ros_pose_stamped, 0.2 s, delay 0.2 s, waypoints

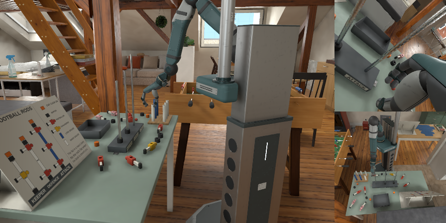R 374 350 147, 8 -3 -100, 61 79 3, 33, tips 15 23 124, 21 71 125, 4 71 125. Base. Camera -910 760 504, 89 -36 -28, -37 -93 0
pose: {position: {x: 0.3742, y: 0.3497, z: 0.1471}, orientation: {x: 0.322, y: 0.946, z: 0.000, w: 0.042}}
gripper: {position: 0.0335}
thumb: {thumb_x: 0.0151, thumb_y: 0.0228, thumb_z: 0.1244}
index: {index_x: 0.0211, index_y: 0.0712, index_z: 0.1254}
middle: {middle_x: 0.0044, middle_y: 0.0714, middle_z: 0.1251}
base: {forward: 0.0000, left: 0.0000, turn_left: 0.000}

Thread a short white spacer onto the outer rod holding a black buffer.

pose: {position: {x: 0.4151, y: 0.3247, z: 0.1579}, orientation: {x: 0.395, y: 0.918, z: -0.002, w: 0.020}}
gripper: {position: 0.0340}
thumb: {thumb_x: 0.0153, thumb_y: 0.0225, thumb_z: 0.1244}
index: {index_x: 0.0211, index_y: 0.0716, index_z: 0.1255}
middle: {middle_x: 0.0044, middle_y: 0.0713, middle_z: 0.1251}
base: {forward: -0.0007, left: 0.0000, turn_left: 0.001}
